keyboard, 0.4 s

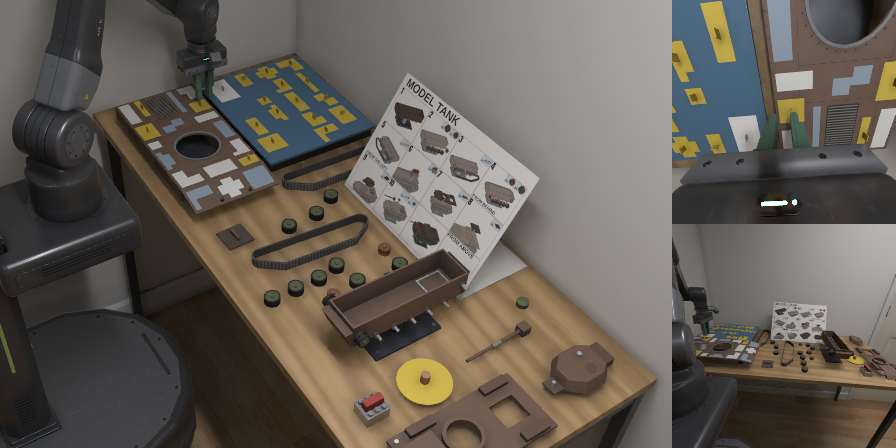R -256 1205 1756, 0 100 0, -83 0 -56, 17. Base. Camera 2102, 4 68 73, 100 -5 0

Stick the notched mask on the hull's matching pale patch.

> d75 r6 w52
